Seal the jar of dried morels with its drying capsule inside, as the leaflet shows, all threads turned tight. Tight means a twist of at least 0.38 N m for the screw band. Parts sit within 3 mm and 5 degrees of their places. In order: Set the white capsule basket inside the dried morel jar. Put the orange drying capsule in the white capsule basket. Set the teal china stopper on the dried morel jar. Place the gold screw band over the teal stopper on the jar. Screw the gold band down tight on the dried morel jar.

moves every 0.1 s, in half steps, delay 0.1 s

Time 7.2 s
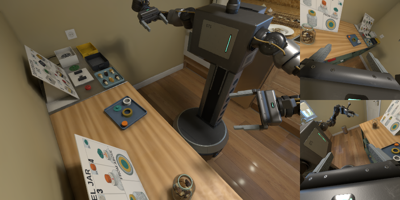C544 R511585485551536422415510448110e491598592 L567610345410537525510462592110e681616345

hold
B505500506
B517500521
B530501538
L495506491 B537502547
R493504488 B534501542
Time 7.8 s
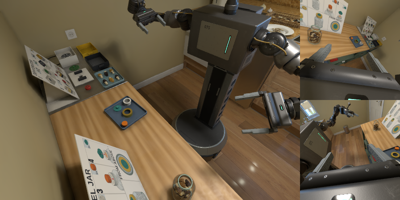C544 R506585473557535426419510443110e482598582 L572609338409537518503462593110e683616345

B520501524
hold
R510494519 L507490517
hold
hold
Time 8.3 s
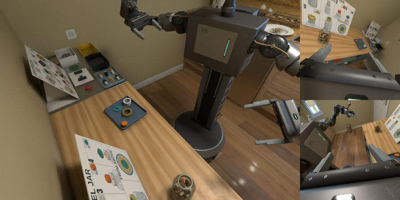C544 R502584462561536430423510438110e467598564 L576609331408537513498462593110e688616345

L494506489
hold
hold
hold
hold
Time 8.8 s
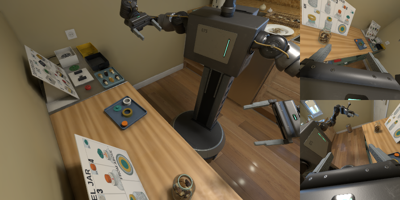C544 R501585461561536430423510438110e467598565 L576610330408537513498462592110e688616345

hold
R497504495500502500460 L498504496500500500492
R490518490503508501460 L488518495496496502500
R477538478507516501460 L476536490492492502500
R460564463514530501500 L457562480487486505500
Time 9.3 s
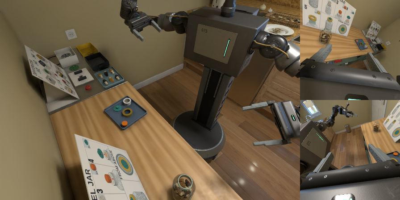C544 R500587460559537428420511440102e468598565 L574612329407536511496463593102e688616345

R446584450519542501474 L447578469482480505500
R440596443524552503500 L441588466479474507500
R440598446526558502500 L444586467476472506500
R439596449527562504500 L445586468474470507500
R439592453529562503500 L445582468472470508500
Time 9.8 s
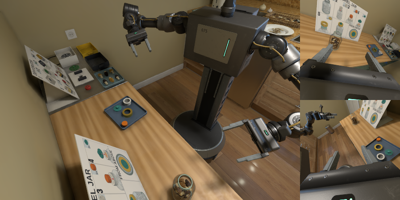C544 R487608447528551419404517477068e465603560 L562631322406532488480478596102e681633348

R439590453529562503500e463504409 L444582467473470510500
R440590455530564505500e461484401 L443586465475470509500
R439590458530564505500e463468388 L443586465479472507500
R442590459530562505500e465460376 L445582468480476506500
R442592459527560504500e474450371 L452568474486484503500
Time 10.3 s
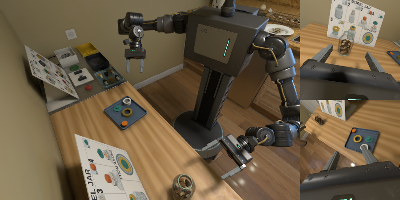C544 R473630436487570429406514531068e457603538 L548651314410521461459496591102e667658361

R444592459525558505500e480440370 L465548480492490502500
R448594466525554505500e492444370 L482524487496496502500
R455594472522548504500e502462381 Le489510508
R467584481515534503500e505484411
R478566489508520502500e503494446
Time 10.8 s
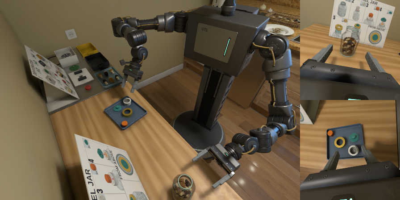C544 R460653428460581456428502570068e453592508 L542660310412518455454500589102e657667369

R488534495503508501500e502494478
Le500498500
hold
L500498500
hold
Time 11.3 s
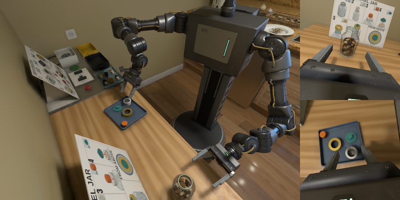C544 R458659427457581461432500574068e454590502 L542659311412517455454500589102e657668369

hold
R499516498e500500496 L484504491
R499532498e501504493 L465510480e460502492
R497546495e501506493 L438516465500498500500
R494546494500500500500e502504490 L425516456e419486489
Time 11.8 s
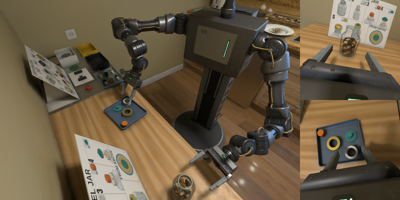C544 R458663426457581461432500574068e454591501 L537660308412517455454500589102e653669367

R495544498 L422524460
R495526496500500500475 L430514462
L449512473
R502504499 L465506480
L484504491
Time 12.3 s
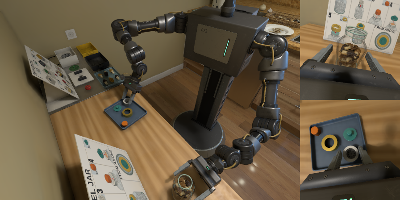C544 R457671425457581461433500574049e454593500 L521664299413517454454500589102e635666364

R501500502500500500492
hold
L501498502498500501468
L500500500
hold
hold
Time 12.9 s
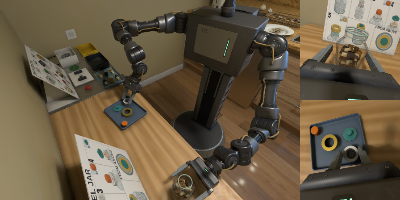C544 R457671426457581461433500574048e454593500 L520665298413517454454500589097e633665364

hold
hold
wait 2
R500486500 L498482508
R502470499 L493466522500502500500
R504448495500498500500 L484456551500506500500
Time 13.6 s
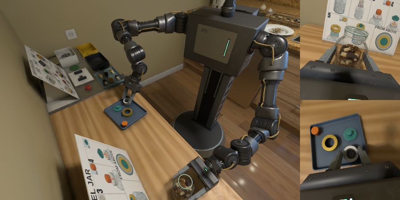C544 R457670425457581461432500574048e454593500 L519663299413517454454500589081e633665364

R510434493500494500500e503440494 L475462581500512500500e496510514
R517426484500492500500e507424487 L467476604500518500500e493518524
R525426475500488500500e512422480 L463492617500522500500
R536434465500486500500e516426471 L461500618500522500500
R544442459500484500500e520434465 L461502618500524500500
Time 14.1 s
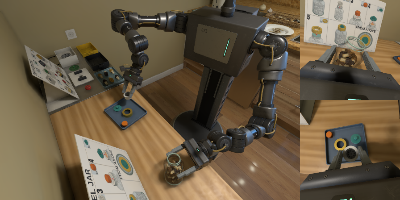C544 R461654422460581458428500569048e455579498 L512657321408517465465500594082e632668367

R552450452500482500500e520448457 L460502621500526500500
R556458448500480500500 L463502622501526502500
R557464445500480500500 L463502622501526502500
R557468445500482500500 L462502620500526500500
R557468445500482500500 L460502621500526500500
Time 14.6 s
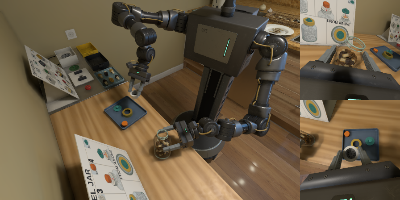C544 R474643410466581453418499557048e460568488 L503657349403516485485500599082e628671373

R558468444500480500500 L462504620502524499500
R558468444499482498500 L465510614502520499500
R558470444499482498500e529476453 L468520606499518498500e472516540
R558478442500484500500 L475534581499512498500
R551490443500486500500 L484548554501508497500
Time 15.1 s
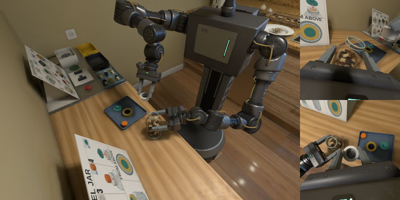C544 R489635396474581448410500544048e466563476 L495657376401515501502501600082e621674379

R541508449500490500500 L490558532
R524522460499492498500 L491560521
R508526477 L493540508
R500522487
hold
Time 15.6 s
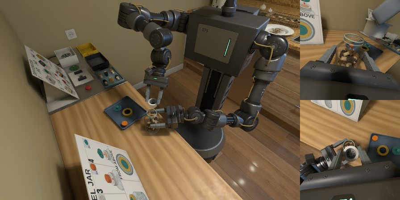C544 R497638387478581446407500538048e471564466 L494660380401512503503500600080e621676384

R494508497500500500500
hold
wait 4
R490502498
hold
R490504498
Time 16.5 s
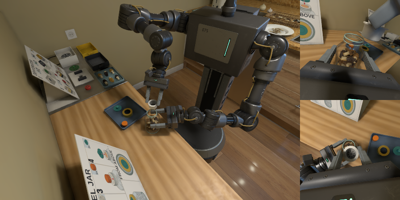C544 R497639386477581446407499538048e472565465 L494660380401512503503500600080e621676384

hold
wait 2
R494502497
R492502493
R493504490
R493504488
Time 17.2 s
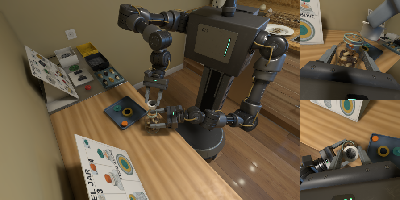C544 R496639386477581446408499538048e471565465 L494660380401512503503500600080e621676384

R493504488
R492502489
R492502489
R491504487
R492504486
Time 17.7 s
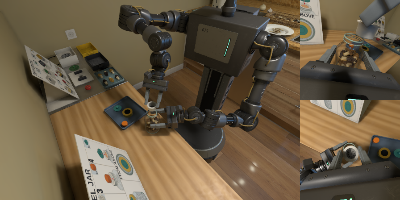C544 R496639383477581446408499538048e472566464 L494660380401512503503500600080e621676385

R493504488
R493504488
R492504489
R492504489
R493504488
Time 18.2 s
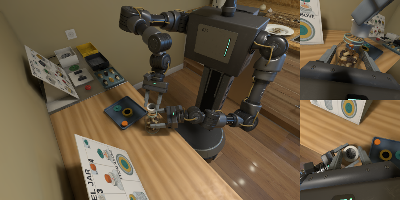C544 R495639380477581446408499538048e473567462 L494660380401512503503500600080e621676385

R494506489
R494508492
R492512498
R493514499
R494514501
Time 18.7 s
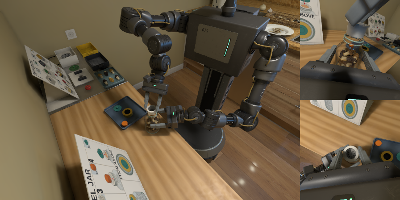C544 R495640378477581446407499538048e474568461 L494660380401512503503500600080e621676385

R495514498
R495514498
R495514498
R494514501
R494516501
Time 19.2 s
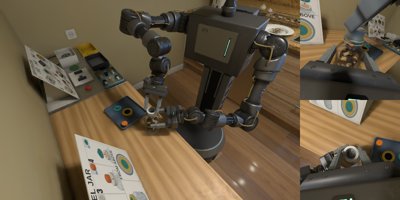C544 R495643378477581446408499538048e473570461 L494660380401512503503500600080e621676385

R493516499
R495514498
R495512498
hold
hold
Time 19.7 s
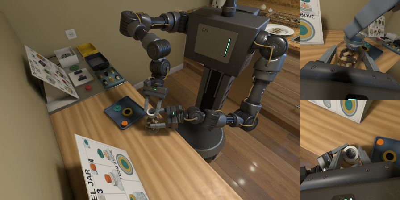C544 R495646378477581446408499538048e473572461 L494660380401512503503500600080e621676385

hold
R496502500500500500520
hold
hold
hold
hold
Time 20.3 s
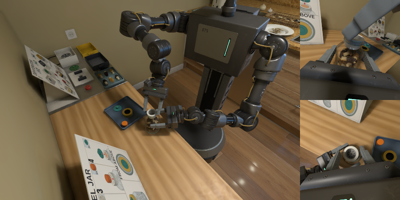C544 R495646378477581446408499538066e473572460 L494660380401512503503500600080e621676385

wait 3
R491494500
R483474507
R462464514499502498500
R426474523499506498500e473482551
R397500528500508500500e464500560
